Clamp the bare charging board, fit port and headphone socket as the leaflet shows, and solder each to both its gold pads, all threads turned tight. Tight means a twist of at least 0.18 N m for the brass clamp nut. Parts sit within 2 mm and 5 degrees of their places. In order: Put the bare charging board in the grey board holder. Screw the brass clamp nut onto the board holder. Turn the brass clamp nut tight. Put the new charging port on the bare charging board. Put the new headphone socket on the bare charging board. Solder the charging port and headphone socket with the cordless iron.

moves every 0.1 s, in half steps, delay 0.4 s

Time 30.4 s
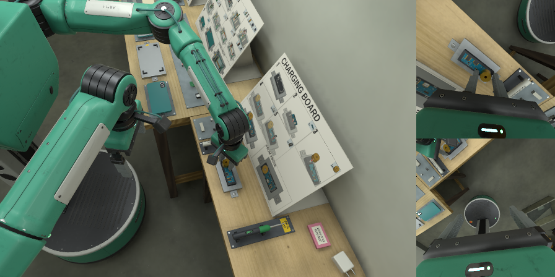C556 R457646337500600501487501401110e417604254 L516709364500600499423500563032e467630440

L499496502498542499500
L499496502498586499500
L499496502498606499500e500512500
L499496502497610501500
L499496502497610501500
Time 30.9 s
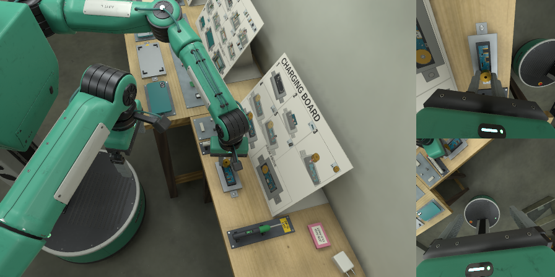C556 R457646337500600501487501401110e417604254 L516709364500600500400500505024e467629439

L497496501497612501500e500510496
L497496501498610499500
L496496502498612499500
L496496502497610501500e500510496
L496496502497612501500
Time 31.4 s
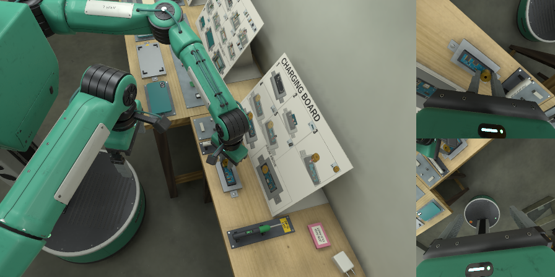C556 R457646337500600501487501401110e417604254 L516709364500600499447500585024e467631440

L496496502497610501500
L496496502497612501500e498510499
L498496503497612501500
L498496503497610501500
L498496503497612501500e499510497
